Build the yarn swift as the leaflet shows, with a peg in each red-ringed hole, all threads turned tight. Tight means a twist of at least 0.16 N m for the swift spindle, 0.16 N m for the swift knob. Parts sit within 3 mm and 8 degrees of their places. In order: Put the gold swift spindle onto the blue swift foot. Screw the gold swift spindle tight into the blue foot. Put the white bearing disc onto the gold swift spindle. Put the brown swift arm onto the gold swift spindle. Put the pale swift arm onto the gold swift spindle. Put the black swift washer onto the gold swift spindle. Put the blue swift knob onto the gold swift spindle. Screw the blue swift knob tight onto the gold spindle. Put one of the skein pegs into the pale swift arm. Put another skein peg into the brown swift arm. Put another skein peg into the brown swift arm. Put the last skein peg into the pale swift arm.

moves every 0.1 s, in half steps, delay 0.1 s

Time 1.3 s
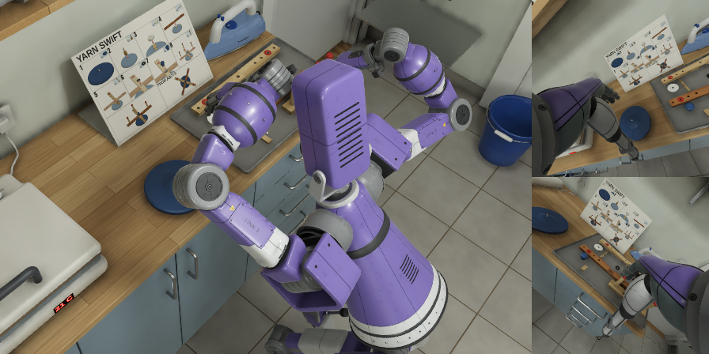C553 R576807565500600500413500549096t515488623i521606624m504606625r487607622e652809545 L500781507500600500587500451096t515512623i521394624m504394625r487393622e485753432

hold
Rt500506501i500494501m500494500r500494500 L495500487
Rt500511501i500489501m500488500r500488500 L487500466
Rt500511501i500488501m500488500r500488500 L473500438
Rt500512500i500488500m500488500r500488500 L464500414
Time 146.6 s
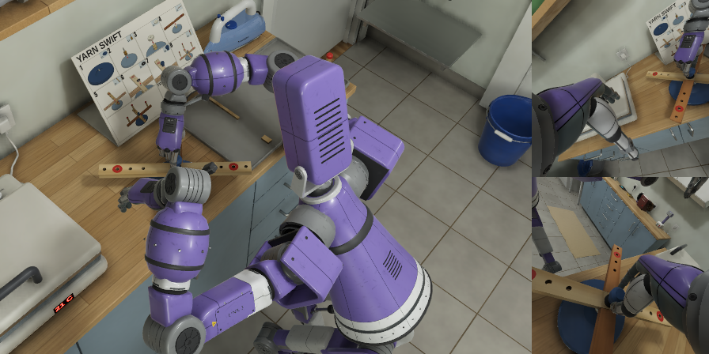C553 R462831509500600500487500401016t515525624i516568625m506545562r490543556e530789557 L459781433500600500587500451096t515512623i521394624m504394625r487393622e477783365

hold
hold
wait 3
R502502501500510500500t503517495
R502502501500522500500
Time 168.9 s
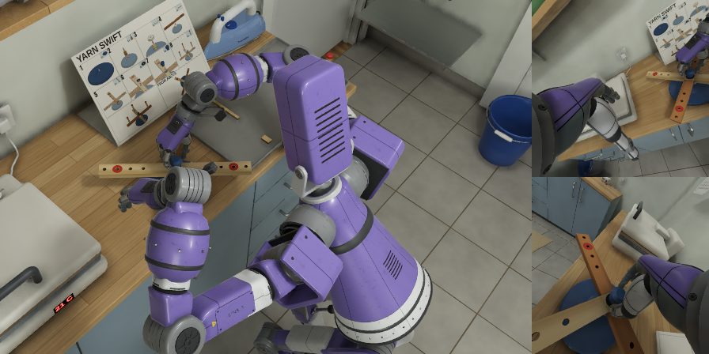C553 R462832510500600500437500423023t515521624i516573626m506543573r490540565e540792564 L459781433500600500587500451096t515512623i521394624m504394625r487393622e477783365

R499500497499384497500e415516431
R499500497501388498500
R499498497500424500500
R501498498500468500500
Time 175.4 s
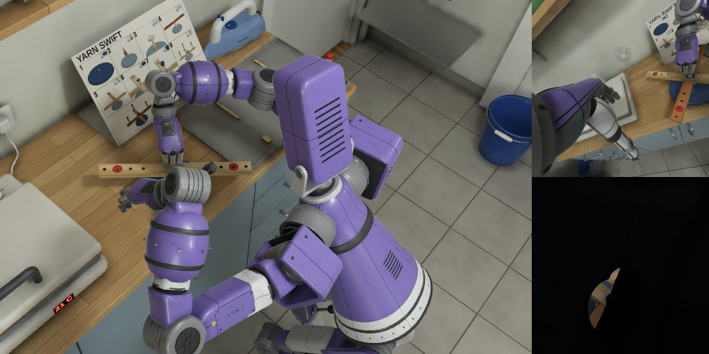C553 R462832509500600500526500403020t515522624i515572625m507543574r490540566e521798548 L459781433500600500587500451096t515512623i521394624m504394625r487393622e477783365

R500500500500506500500t500499500i500496500
R500500500500508500500t500499500i500499500
R500500500500512500500t500507498i500496499r500500499e512496512
R499500502500532500500t501514497i501490498m500500497r500500497
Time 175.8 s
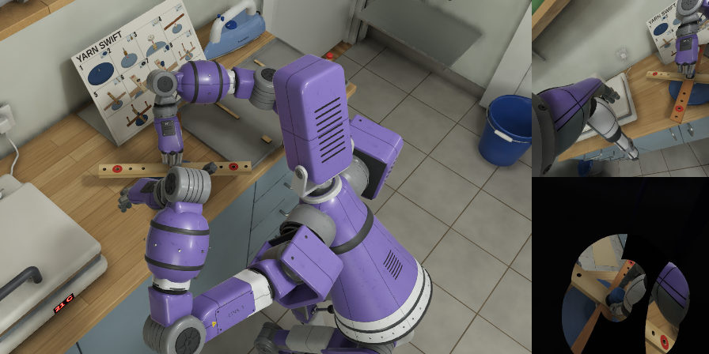C553 R462832509500600500521500402019t515522625i515570625m507543574r490540566e522798549 L459781433500600500587500451096t515512623i521394624m504394625r487393622e477783365

R499500502500570500500t502518496i502484496
R500500500500600500500m500500497r500500497e573492568
R502500501500612500500i502484496m500500497r500500497 Le500500500
R502500501499610502500t502516496m500500497
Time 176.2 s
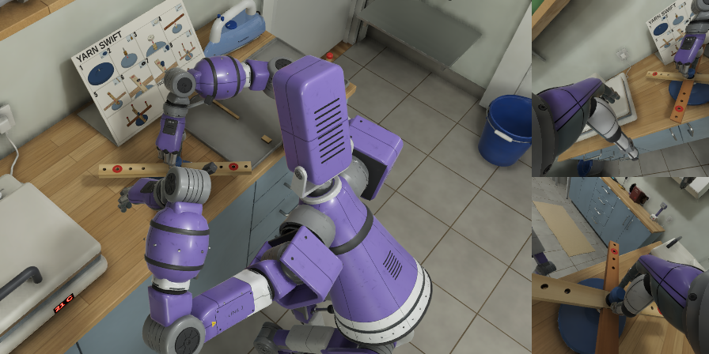C553 R462832509500600501477501403015t515526624i516569625m507543571r490540563e531797559 L459782433500600500587500451096t515512623i521394624m504394625r487393622e476784365

R500500500499604502500m500500497r500500497
R500500500497594501500m500500497
R500500500499592502500t503516496m500500497r500501497
R500500500500594500500e500464491
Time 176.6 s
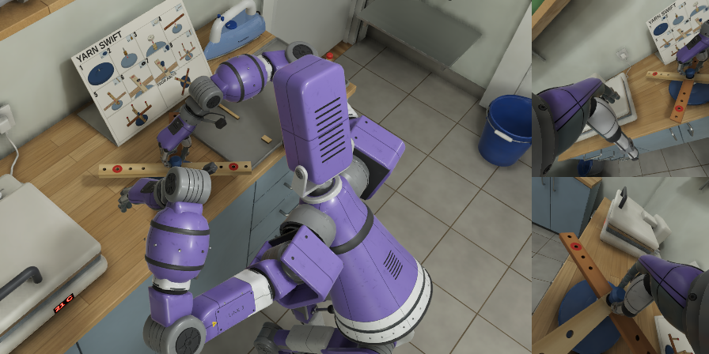C553 R462832509501600500417501444015t514526624i516569625m507543567r490540559e542788565 L459781433500600500587500451096t515512623i521394624m504394625r487393622e477783365

R500502500500598500500m500501497r500501498e480478482
R500502500500606500500
R500500500500614500500
R498500499500620500500m500501499r500501499
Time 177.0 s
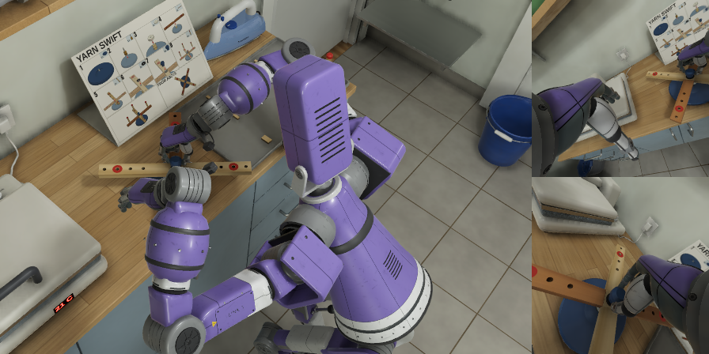C553 R462832509500600500402500521016t514526624i516569625m507544563r490542557e539782562 L459781433500600500587500451096t515512623i521394624m504394625r487393622e477783365

R498500499500618500500e427464419
R500502500501616498500
R500502500503620499500e433476406
R500502500502618496500e445470403
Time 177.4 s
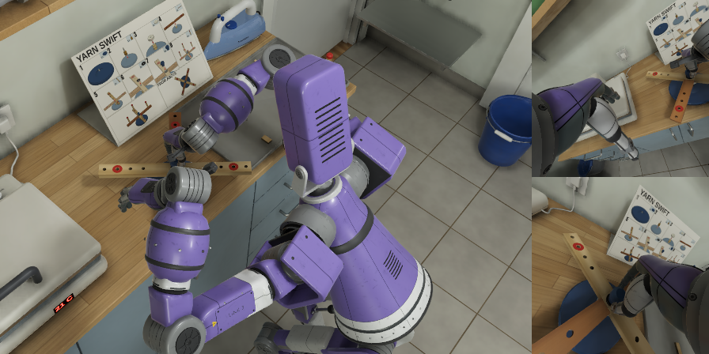C553 R462832509499600499443501582016t514525624i516568625m507545563r490543556e525776547 L459781433500600500587500451096t515512623i521394624m504394625r487393622e477783365

R500500500501606498500e457472410
R500500500501564498500
Rt504517496r500501500
hold
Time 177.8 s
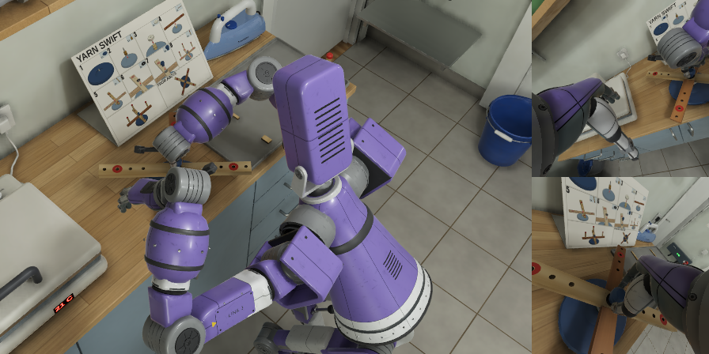C553 R462832509500600500508500600016t514525624i516568625m507545563r490543556e516772531 L459782432500600500587500451096t515512623i521394624m504394625r487393622e477783365

hold
Rt503511498i501490498
R500500500500496500500t500503500i500498500
R500500500500486500500t500499500i500501500
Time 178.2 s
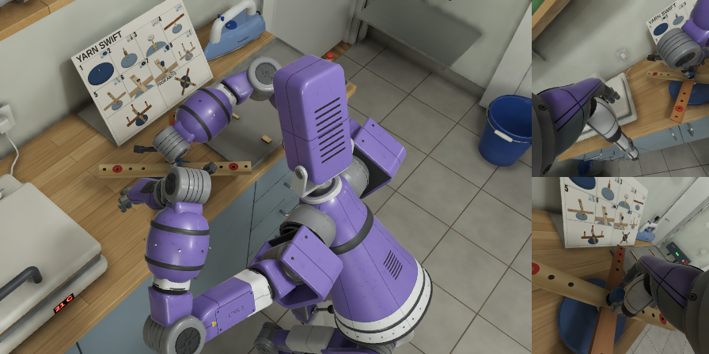C553 R462832509500600500508500600017t514525624i516569625m507545563r490544556e516772531 L459781433500600500587500451096t515512623i521394624m504394625r487393622e477783365

R500500500500470500500t500499500i500501500
R500502500500438500500t499498500i500502500e529484537
R500502500500404500500t499498500i500502500
R502500501500386500500
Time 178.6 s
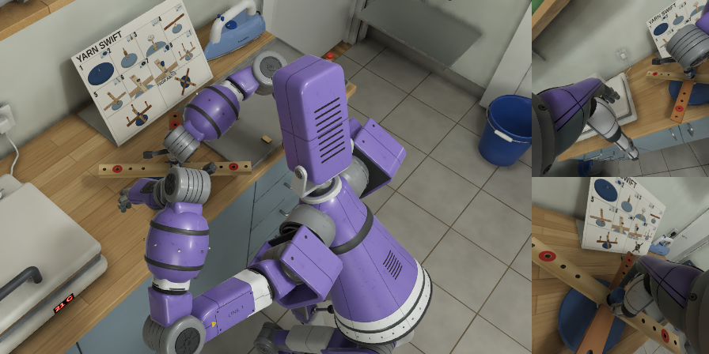C553 R461833509500600500485500599020t514523625i515571625m507545563r490544556e519770535 L459782433500600500587500451096t515512623i521394624m504394625r487393622e477783365

R502498501498386499500t500498500m500499503r500499502e566504582
R502500501498386499500t501499500m500499506r500499505
R500500500497382501500m500498507r500499505e573528581
R502500501497388501500i500501500m500499507r500499505
